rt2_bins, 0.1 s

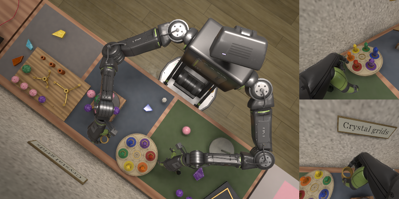R 647 -209 301, 16 39 -91, 94 -35 1, 22, tips 15 20 124, 15 68 125, 7 45 62, -11 43 56, -22 42 51. L 547 98 139, -4 -38 -93, -99 16 -2, 55, tips 15 1 124, 16 -94 125, 6 -44 74, -10 -40 66, -21 -39 59. Base. Camera 443 -87 1452, -7 -5 -100, -60 80 0

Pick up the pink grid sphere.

0 129 145 121 128 128 131 237 128 128 128 128 128 128 128 128 128 128 128 128 128 128 128 110 133 128 129 128 124 110 128 128 128 128 128 128 128 128 128 128 128 128 128 128 128 128 128 128
